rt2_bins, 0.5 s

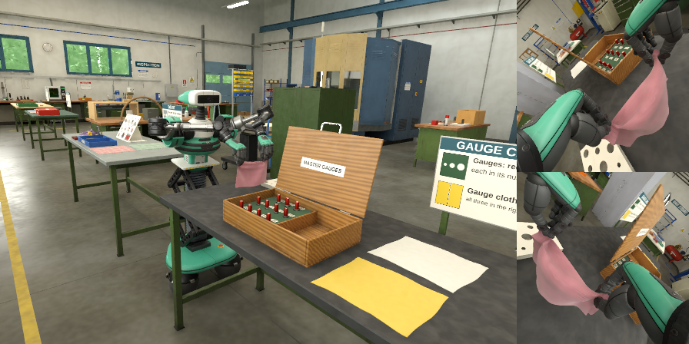R 610 -80 192, 7 5 -100, 89 45 9, 0, tips 16 32 124, 21 46 124, 6 44 124, -13 47 122, -27 49 109. L 594 92 192, 9 -3 -100, -95 29 -9, 0, tips 14 -36 123, 21 -42 123, 6 -45 125, -13 -47 122, -28 -49 110. Base. Camera 1952 -1082 573, -74 62 -25, 64 77 3

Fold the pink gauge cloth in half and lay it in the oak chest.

0 128 127 150 128 128 128 255 128 128 128 128 128 128 128 128 128 128 128 128 128 128 128 128 129 150 128 128 128 255 128 128 128 128 128 128 128 128 128 128 128 128 128 128 128 128 128 128
